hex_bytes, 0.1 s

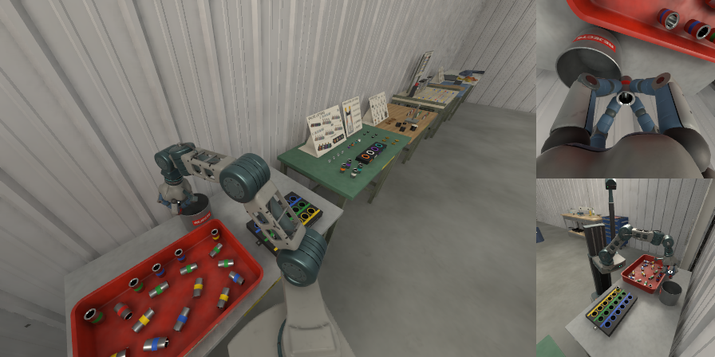R -377 554 510, -27 96 11, -94 -24 -26, 24, tips 0 -22 156, 22 0 156, 0 21 156, -21 0 156. Base. Camera 1561, 0 63 78, 100 0 0

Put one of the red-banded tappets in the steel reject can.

7107BF8567B87E97BCF1A800800800800800800800800800800800800800800800
